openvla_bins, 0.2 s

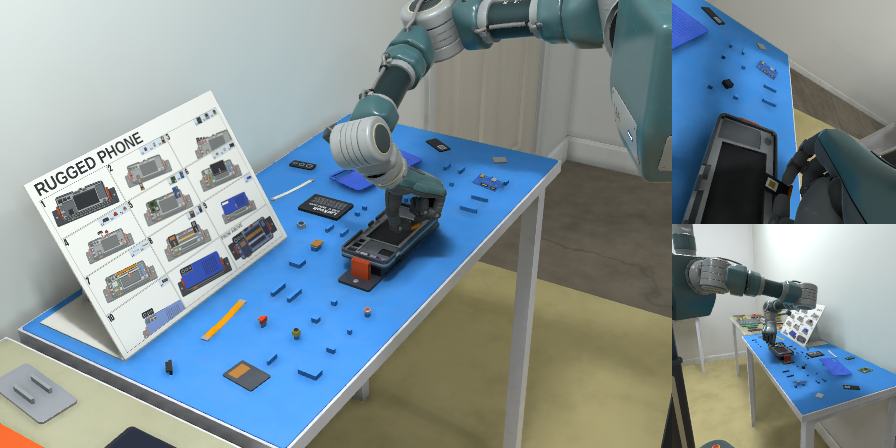R 127 7 1458, 7 86 51, 81 -35 47, 4, tips 18 33 106, 18 59 108, 7 45 63, -10 43 56, -22 42 51. Base. Camera 799, -3 -86 -50

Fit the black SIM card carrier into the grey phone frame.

128 130 125 127 118 122 0 128 128 128 128 128 128 128 128 128 128 128 128 128 128 128 128 128 128
